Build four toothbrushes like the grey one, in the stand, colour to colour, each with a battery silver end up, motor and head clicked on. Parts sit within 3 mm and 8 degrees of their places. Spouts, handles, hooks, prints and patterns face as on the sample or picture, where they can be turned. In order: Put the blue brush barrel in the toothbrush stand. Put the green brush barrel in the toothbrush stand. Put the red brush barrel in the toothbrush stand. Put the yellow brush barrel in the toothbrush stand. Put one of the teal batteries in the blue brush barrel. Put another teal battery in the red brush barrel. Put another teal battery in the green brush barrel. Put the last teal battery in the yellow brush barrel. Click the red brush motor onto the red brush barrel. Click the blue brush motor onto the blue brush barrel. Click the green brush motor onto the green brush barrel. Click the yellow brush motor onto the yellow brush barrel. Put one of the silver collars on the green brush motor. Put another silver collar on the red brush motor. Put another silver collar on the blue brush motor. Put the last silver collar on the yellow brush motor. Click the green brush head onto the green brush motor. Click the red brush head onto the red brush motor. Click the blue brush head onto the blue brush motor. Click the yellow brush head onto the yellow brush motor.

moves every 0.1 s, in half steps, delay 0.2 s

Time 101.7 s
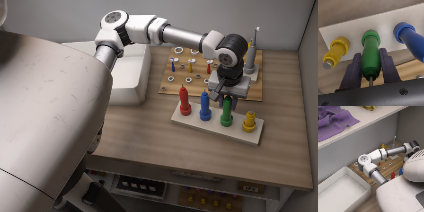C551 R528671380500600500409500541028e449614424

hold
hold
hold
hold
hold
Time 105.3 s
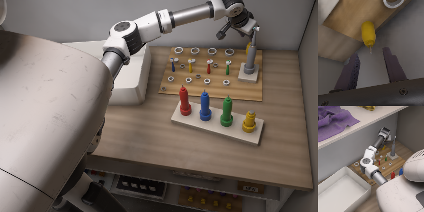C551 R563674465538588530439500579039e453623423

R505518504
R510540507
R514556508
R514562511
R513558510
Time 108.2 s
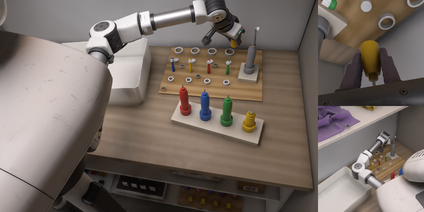C551 R544668454537587533434500575028e432621426

R454470399499480502500
R466472393497482500500e493484500
R480474391497484500500
R492480388499484502500
R509486386499482502500
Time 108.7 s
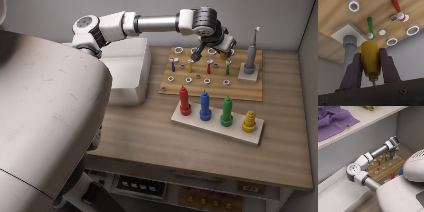C551 R533660425531587538422500563028e426615426

R521488387500482500500
R528492388500484500500e594488489
R530492389500486500500e602494482
R531494390497486500500e606488473
R532494393497486500500e601456464
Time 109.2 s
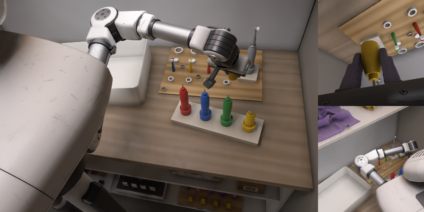C551 R538657399526587542414500552028e448611424

R528498401500486500500e594444456
R525502415500486500500e580444455
R517522442e556472467
R510536467
R505530486
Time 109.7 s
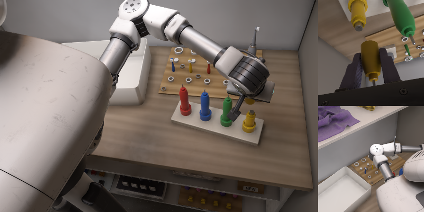C551 R545658375520587545409500541028e470600414

hold
hold
hold
R499510502
R499522502
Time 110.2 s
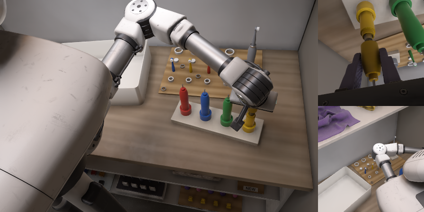C551 R546662373521587544409500542028e472601413

R500526500
R500524500
R500522500
R500520500
R500514500
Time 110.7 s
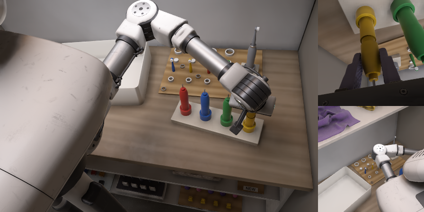C551 R546668374521587544409500542028e473604414

hold
hold
R500502500500500500516
hold
hold
hold
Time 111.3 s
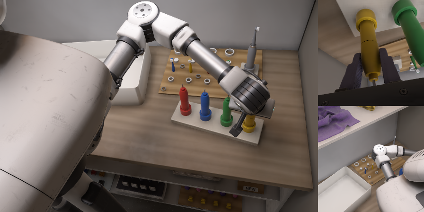C551 R546670374521587544409500542038e473605413

hold
R500498500
R500500500496500502500
R500500500489500504500
R498502499481500508500
R500504497473500512500
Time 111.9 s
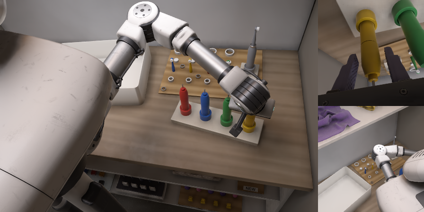C551 R546670374520588543409500542044e472605414

R500504497469500514500
R498504499469500514500
R498504499469500514500
R500502497469500514500
R500502497473500512500
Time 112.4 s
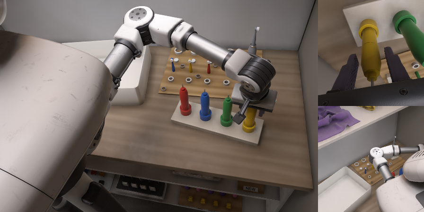C551 R545671373509598519409500541044e468612417

R500502500480500510500
R500500500488500506500
hold
hold
R500502500500500500460
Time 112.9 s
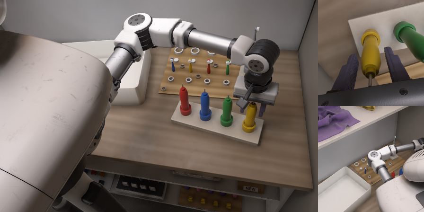C551 R545671373500600500409500541044e467616418

R500502500500500500460
R500500500500500500460
hold
R500500500500500500464
hold
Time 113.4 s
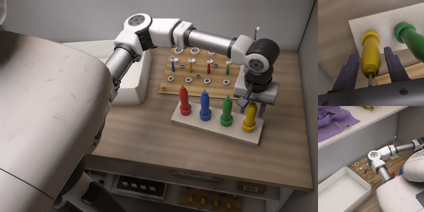C551 R545671373500600500409500541029e467616418

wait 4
R500510500
R500522500
R500532500e503524500
R500540500
R499540502
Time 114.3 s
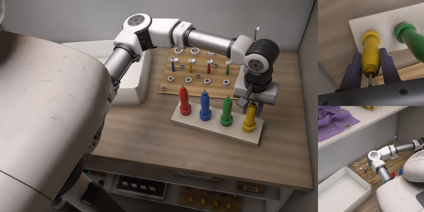C551 R545671372501600500409501541028e467617418

hold
R500526503
R502512501
R502498501
R500488500
R500484500
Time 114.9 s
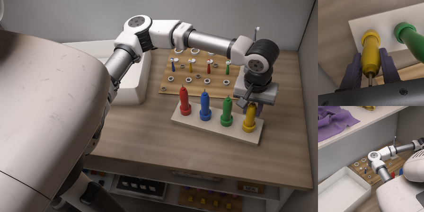C551 R545671373500600500409500541028e467617418

hold
hold
hold
R500506500
R500512500500500500514
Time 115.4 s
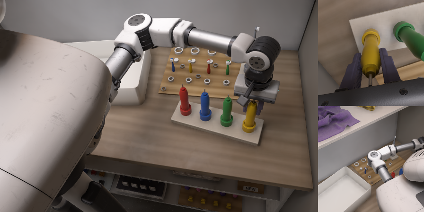C551 R545669373500600500409500541028e467616418

hold
hold
hold
R500500500
hold
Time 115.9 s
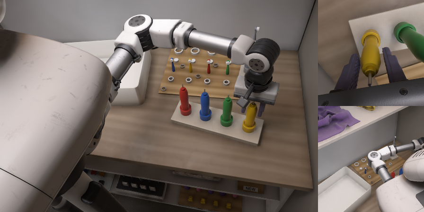C551 R545671373500600500409500541042e467617418

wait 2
R500476500
R500448500
R498424503
R496420512500498500500
R492456547500492500500
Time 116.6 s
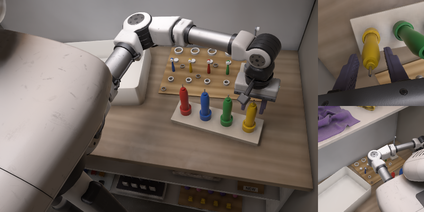C551 R545661373501600500409500541042e467612418

R485500582500486500495
R480524601499484502500
R480526601500484500500
R482524599502482501500
R480524601502482501500
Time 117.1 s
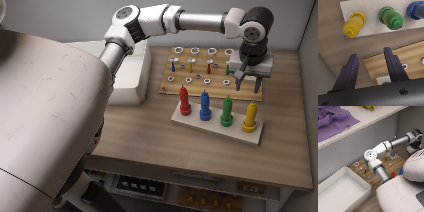C551 R542658390500600500405500532042e456611422

R480524601500482500500
R479526600500484500500e463518509
R479524600500484500500e467518507
R480524601501482498500e475514506
R482522602503482500500e479510504
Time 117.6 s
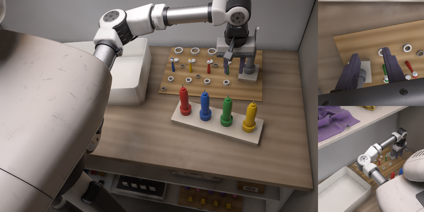C551 R536665416500600500401500517037e446615425

R482524599502484501500e483512502
R482524592500482500500
R484524586500480500500
R486532575501482498500
R488540561501486498500
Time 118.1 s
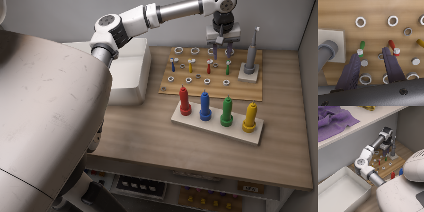C551 R531672444500600499400500499037e443618425

R492548540502490501500
R497548520502494501500
R500530507
hold
hold
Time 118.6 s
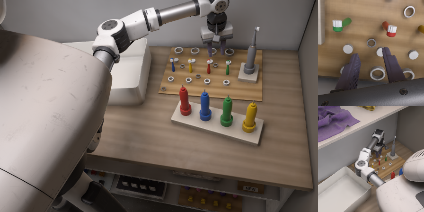C551 R529682454500600500400500491037e443623425

hold
R500520497
R498542496
R500554497498498499500
R500550500
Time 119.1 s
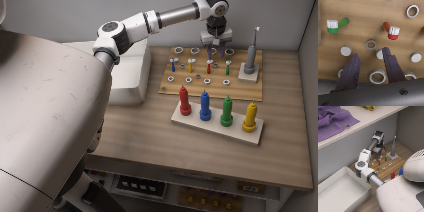C551 R529687453500600500400500491037e443625425

R500540500500500500500
R500528500
R500514500
hold
hold
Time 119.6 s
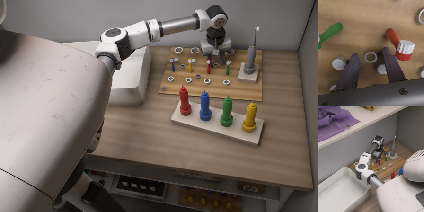C551 R529696453500600500400500490037e443629425

R500500500500500500463
hold
hold
hold
hold
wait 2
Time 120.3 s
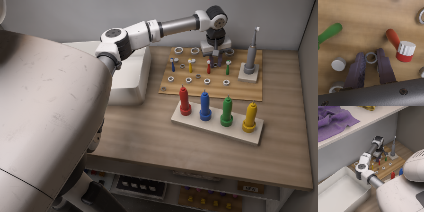C551 R529696453500600500400500490020e443629425

hold
R500474500500502500500
R500446497500504500500
R503420487500508500500
R508410473500512500500
R513414454500516500500
R519426436500518500500e506468499
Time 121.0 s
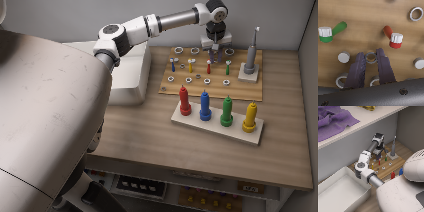C551 R529684452500600500400500494020e442622425

R524442420500520500500e514478498
R527456409499522502500e518482496
R523466401499520502500e518484496
R518472401500518500500
R509474409500516500500
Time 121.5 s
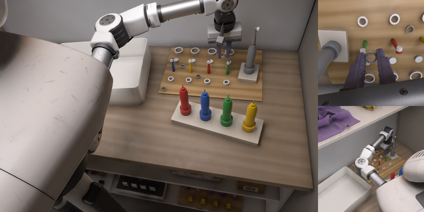C551 R535666429500600500401500514020e445615425

R502476418497514500500
R497478425497512500500
R494480430500512500500
R488478430500512500500
R484478432500512500500
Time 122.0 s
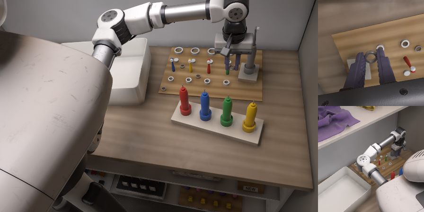C551 R536660408500600500403500526020e447612424

R481480433499510502500
R480482434499510502500
R480480434500512500500
R479480436500512500500
R479482441500510500500e510496497
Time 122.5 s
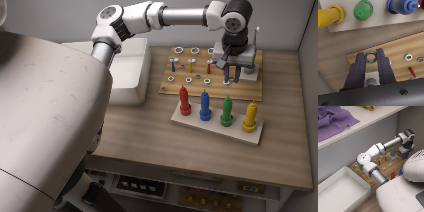C551 R531654390500600500407500536020e448608424

R484486452499508502500
R492494471
R497498490
hold
hold
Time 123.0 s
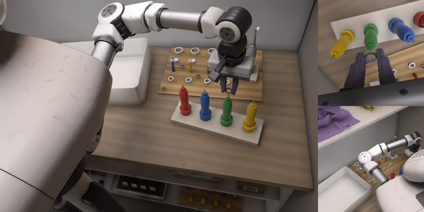C551 R528652380500600500409500541020e450607423

R502512501498500499500
R502524501
R500532500
R500534500
R500532500
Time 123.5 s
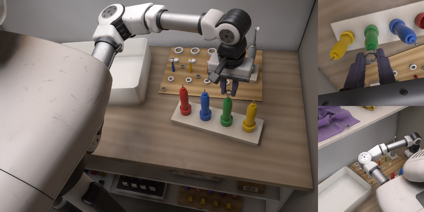C551 R528655380500600500409500541020e449610423

R500526500
R500516500
hold
hold
R500500500500500500514
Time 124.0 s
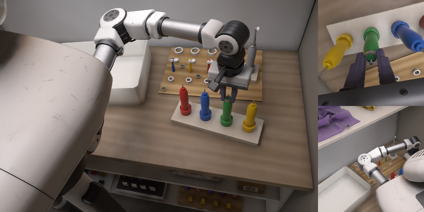C551 R528661380500600500409501541020e449612424

hold
hold
hold
hold
hold
R500476500
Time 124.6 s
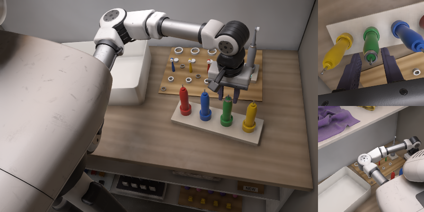C551 R528661380500600500409501541034e449612424

R499452504500500500503
R488452529500498500500
R475470556500496500500
R465498579500496500500
R462520589500496500500
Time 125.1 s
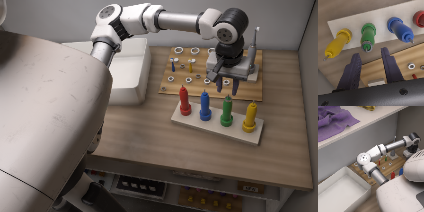C551 R525652388501600499408501540037e445609424

R461532594500496500500
R461534594500496500500
R461532594502496501500
R459532592502496501500
R459532592500496500500
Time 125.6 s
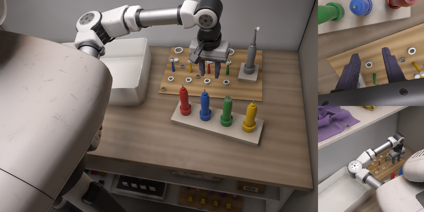C551 R514661412500600499407500536037e427614426

R461532594501496498500
R461532594503496500500
R459532592502496501500
R459532592500494500500
R461534594e474522495
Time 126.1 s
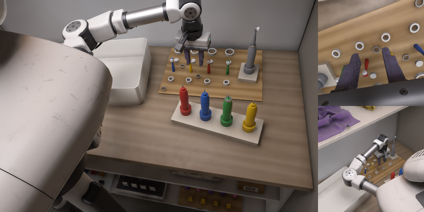C551 R503669437500600499406500533037e415619425

R461532591500496500500e481524495
R463532585502494501500
R472536562
R485538536
R495524516
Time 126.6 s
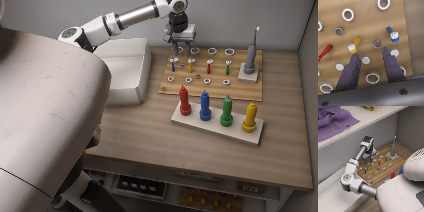C551 R494678456500600499404500529037e410624424

R499508504
hold
hold
R501522498
R502546497
